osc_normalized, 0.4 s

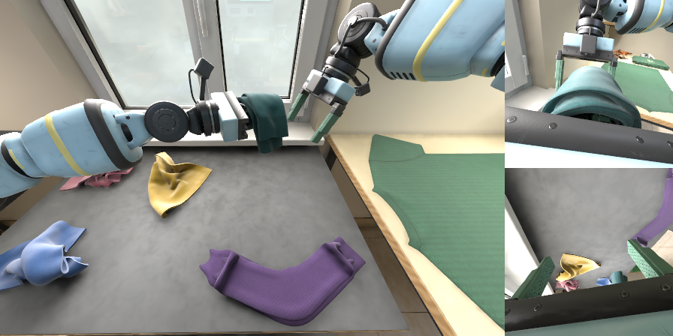R 638 -133 391, -14 41 -90, -95 -32 0, 110. L 598 -43 452, 35 -94 -3, -93 -34 -11, 3. Base. Head 0 43. Camera 241 0 610, 73 0 -68, 0 -100 0

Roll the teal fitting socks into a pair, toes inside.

[0.000, 0.000, 0.000, 0.000, 0.000, 0.000, -1.00, -0.005, -0.007, -0.108, -0.157, 0.402, -0.013, 1.00, 0.000, 0.000, 0.000, 0.000, 0.000]
